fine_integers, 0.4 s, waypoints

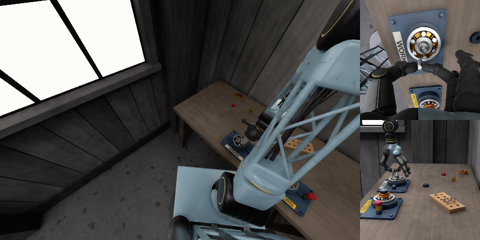R 395 -195 960, 0 -1 -100, 57 -82 1, 7, tips 0 -17 157, 30 94 176, 0 14 159, -30 99 175. Base. Camera 12 211 1689, 58 5 -81, 9 -100 0
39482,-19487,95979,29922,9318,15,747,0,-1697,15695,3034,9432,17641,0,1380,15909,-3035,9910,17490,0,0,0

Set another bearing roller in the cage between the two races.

39463,-19184,94868,30004,9327,34,0,0,-1090,15407,3034,9424,17648,0,470,15390,-3034,9860,17515,10,0,8
